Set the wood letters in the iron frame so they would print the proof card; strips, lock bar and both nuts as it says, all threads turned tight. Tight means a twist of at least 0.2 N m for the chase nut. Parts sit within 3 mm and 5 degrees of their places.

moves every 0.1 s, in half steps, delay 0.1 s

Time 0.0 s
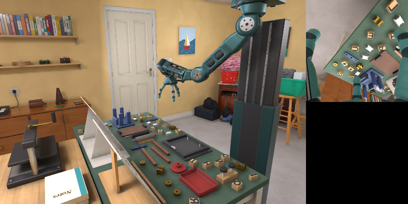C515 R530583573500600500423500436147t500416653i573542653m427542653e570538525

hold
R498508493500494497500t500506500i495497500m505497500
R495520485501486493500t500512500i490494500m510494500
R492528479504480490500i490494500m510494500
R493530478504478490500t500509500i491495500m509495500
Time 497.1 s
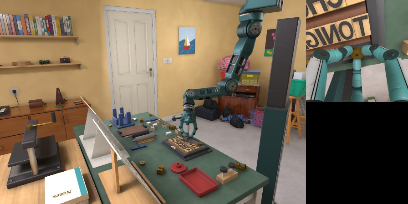C515 R550627505500600500525500597022t500481651i518510651m483510652e618558537

R499500499t500493501i504502500m495503500
Rt500491502i505503501
Rt500491502i503502501
Rt500490502
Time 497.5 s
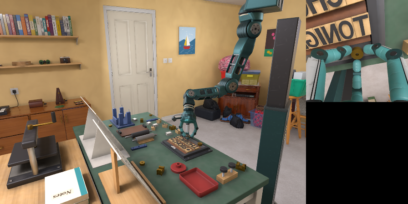C515 R551627505500600500525500597030t500479651i521512652m478512652e618558537

R497498497t500490503i500500501
R496494496t500490503
Rt500490503
Rt500491503
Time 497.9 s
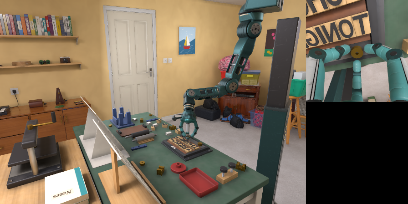C515 R551626505500600500525500597034t500475651i522513653m478513652e618558537

R494498498t500491503
hold
Rt500494503i498499500m501500501
R494500495499478501500t500499501i497498499m502499500
R494500495499450501500t500507498i489494496m510494496
R494500498500434500500t500515494i481489490m519489490
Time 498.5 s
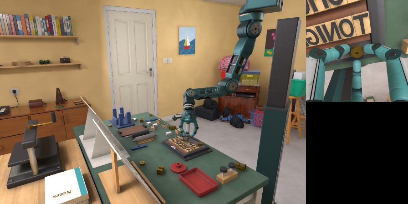C515 R551626505500600500514500599032t500474653i520512652m479512653e615557536

R497500500500432500500t500516493i482489490m518490490
R500502500500454500500t500496502i505503502m495503503
R501510499500480500500t500492505i507504504m493504504
Rt500499502i495497499m505497499
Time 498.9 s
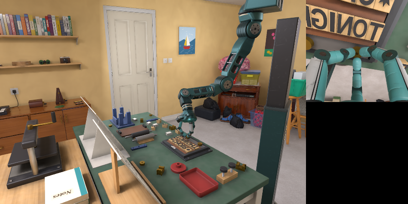C515 R550626505499600500475500597014t500486648i513508649m486508649e609554535

Rt500504499i488493494m511494495
Rt500509496
Rt500509496i486492493m513493494
Rt500510496i486492493m514492493
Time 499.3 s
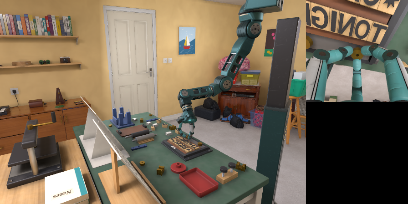C515 R550627504500600500474500597019t500482651i516509651m484509651e609554535

Rt500511495i485491492
Ri483490491m515491492
Rt500512494i482490490m516491491
R499502499500506500500i481489489m517490490
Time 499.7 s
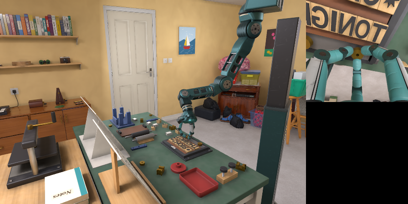C515 R550627504500600500475500597019t500482651i516509651m484509651e609554535

R499500499500518500500t500513494m518489490
R500500500500530500500t500514493i480488488m519489489
R500502500500534500500t500515493i479488488m520488488
R500502500500536500500t500516492i478487487m521488487
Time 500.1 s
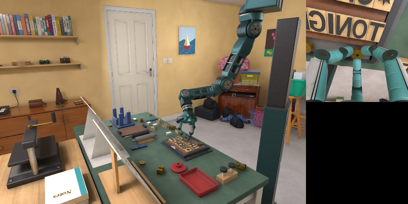C515 R550627504500600500486500599019t500483651i515509651m484509651e611555536

R501500501500536500500i478487486m523487485
R503500500500536500500t500516492m525486484
R503502500500536500500t500517491i477487485m526485483
R504500498500530500500t500517490i476487484m527484482
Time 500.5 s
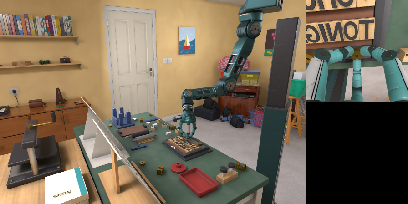C515 R550627504500600500514500599018t500484651i514508651m483510651e616557536

R504500498500518500500t500518490i475486483m528484481
Rt500519489i474486482m529483479
Ri473486481m530483478
Rt500520488i473485480m531482477
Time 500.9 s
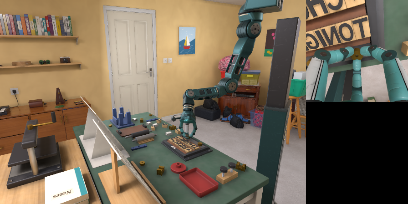C515 R550627504500600500525500597018t500484650i514508651m482510652e618558537

Rt500512494i482491490m520488489
Rt500502499i497498499m504498499
Rt500499500i501500500m499500500
Rt500498500i501501500m499501500
R504502501t500498500i501501499m499501499
Rt500497500i501500499m498501499
Rt500496500i501501499
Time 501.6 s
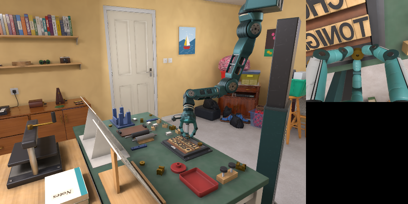C515 R550627504500600500525500597024t500482650i518510651m481511651e618558537

Rt500496500
hold
Rt500497501
R499498499t500497501
R499496499
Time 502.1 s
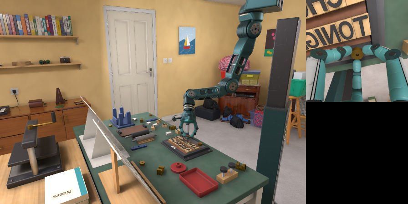C515 R550627505500600500525500597027t500480650i519511651m479512651e618558537

R499494499
Rt500497501
R500498500t500498501
Ri502501501m500500501
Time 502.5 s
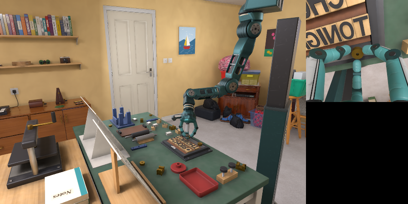C515 R550626504500600500525500597029t500476651i519511651m479512651e618558537

Rt500500501
R500500500500490500500t500497501i502501501m498501501
R500500500500464500500t500501500i496498499m504498499
R500500500500440500500t500507497i489494495m511494495
R500500500499432499500t500513495i483490491m517490491
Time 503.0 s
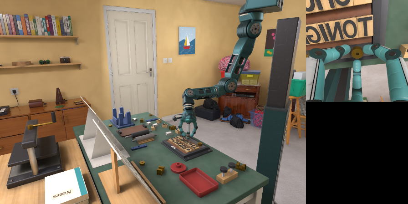C515 R550626504499600500502500600025t500478651i517510651m482510651e614557536

R499502499499442499500t500509497i489493495m511494495
R500506500500466500500t500499501i498499500m501499500
R500510497t500496502i498499500m501499500
R500512497i497498499m502499500
